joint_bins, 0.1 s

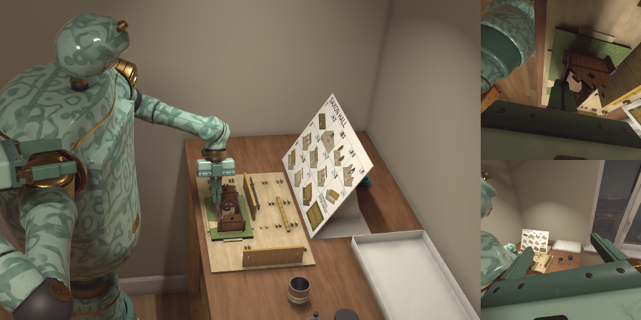R joints 86 66 56 144 -96 144 -5, 108 -295 624, 84 53 -8, 53 -82 21, 110. L joints -15 49 0 113 93 -88 -36, 308 328 68, 11 -41 -91, 96 27 0, 3. Torso joints 418. Base. Camera 500 -1187 1276, -7 82 -57, 99 11 5

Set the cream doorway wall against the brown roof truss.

128 128 128 128 128 128 128 255 128 127 128 127 127 129 126 0 128 128 128 128
